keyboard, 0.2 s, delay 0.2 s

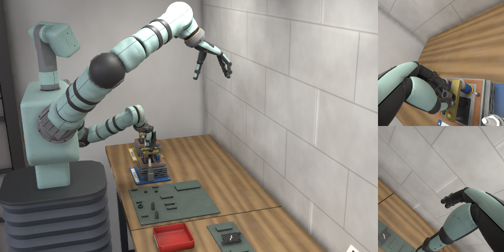R 61 292 1412, 0 100 0, 97 0 24, 81, tips 13 -10 103, 18 89 104, 3 90 105. L -192 731 1997, 0 100 0, -42 0 -91, 11, tips 13 -25 105, 20 -49 106, 5 -48 106. Base. Camera 1756, -1 30 95, 100 3 0

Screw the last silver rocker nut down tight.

L> e7 x11 thumb 1 -2 -1 index 0 1 -1 middle 0 1 -1
